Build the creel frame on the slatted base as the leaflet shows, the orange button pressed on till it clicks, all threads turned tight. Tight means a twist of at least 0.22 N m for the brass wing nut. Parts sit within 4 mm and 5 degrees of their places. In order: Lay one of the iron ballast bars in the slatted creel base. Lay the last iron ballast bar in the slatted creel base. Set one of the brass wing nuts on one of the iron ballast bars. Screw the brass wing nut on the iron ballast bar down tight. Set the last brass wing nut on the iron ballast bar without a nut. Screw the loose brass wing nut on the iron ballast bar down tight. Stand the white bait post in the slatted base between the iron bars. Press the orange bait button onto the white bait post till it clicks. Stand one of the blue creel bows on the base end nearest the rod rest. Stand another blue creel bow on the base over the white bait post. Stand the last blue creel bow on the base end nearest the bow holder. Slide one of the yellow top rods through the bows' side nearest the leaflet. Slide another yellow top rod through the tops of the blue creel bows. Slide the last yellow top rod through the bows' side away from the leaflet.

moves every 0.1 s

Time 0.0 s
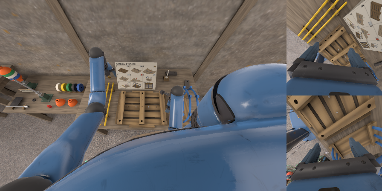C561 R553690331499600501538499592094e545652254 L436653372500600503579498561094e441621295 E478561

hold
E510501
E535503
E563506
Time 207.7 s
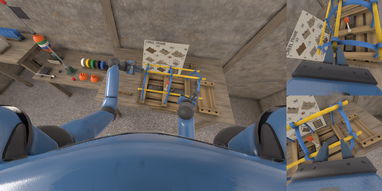C563 R578658332539557572588500453040e554645212 L500654384577558526485557419013e450641292 E500563

L496500501
L496499501
L497499500500500500517
hold
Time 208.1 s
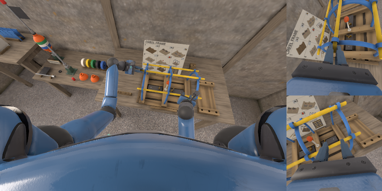C563 R578658332539557572588500453040e554645212 L499654384577558526485557419013e449641292 E500563

hold
hold
hold
hold
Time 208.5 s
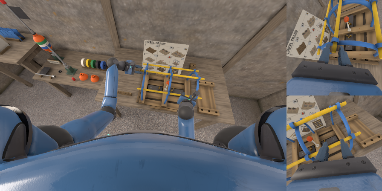C563 R578658332539557572588500453040e554645212 L498653384577558526485557419030e449641292 E500563

hold
hold
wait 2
L489497502
L477494504501500500530
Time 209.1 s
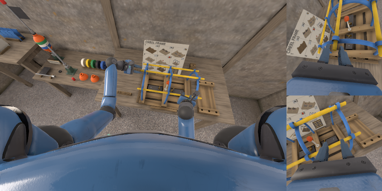C563 R578658332539557572588500453040e554645212 L495652385577558527485557419030e448641292 E500563

L468489503
L464484500
L463479495
L465475492
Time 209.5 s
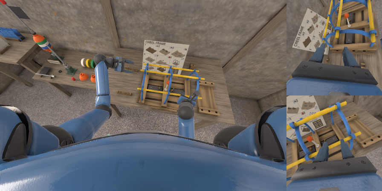C563 R578658332539557572588500453040e554645212 L479645384577558527485557420060e443640294 E500563

L471477492
L478482493
L488490496
hold
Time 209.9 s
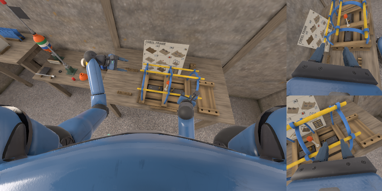C563 R578658332539557572588500453040e554645212 L471638382577558527485558420060e439639295 E500563

hold
hold
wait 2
R500497500 L500497500
R500491500e500491500 L500491500e500491500
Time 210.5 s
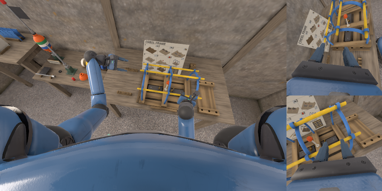C563 R578658332539557572588500453040e554645212 L471638382577558527485557420060e439639295 E500563

R500483500e500482500 L500483500e500482500
R500477500e500479500 L500477500e500478501
R500476499e500480501 L500475499e500479502
R500477499e500481501 L500476499e500479501
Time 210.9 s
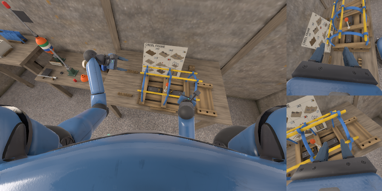C563 R578657332539557572588500453040e554645212 L471637382577558527485557419060e438638296 E500563

R500481500e500480500 L500482500e500481500
R500489501e500482498 L500490500e500484498
L500497500
hold
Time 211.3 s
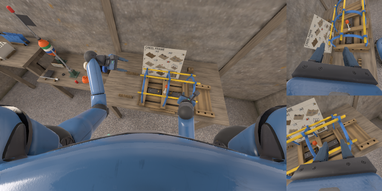C563 R578658332539557572588500453040e554645212 L471639382577558527485557420060e439639295 E500563

hold
hold
hold
hold
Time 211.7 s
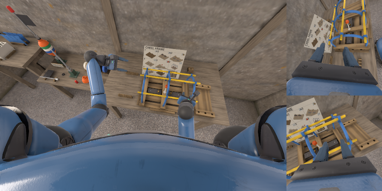C563 R578658332539557572588500453040e554645212 L471638382577558527485557419060e439639295 E500563

hold
hold
hold
hold
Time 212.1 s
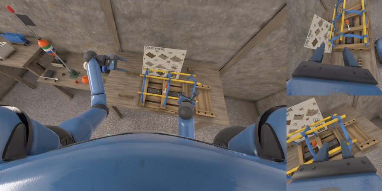C563 R578658332539557572588500453040e554645212 L471638382577558527485557420060e439639295 E500563

done
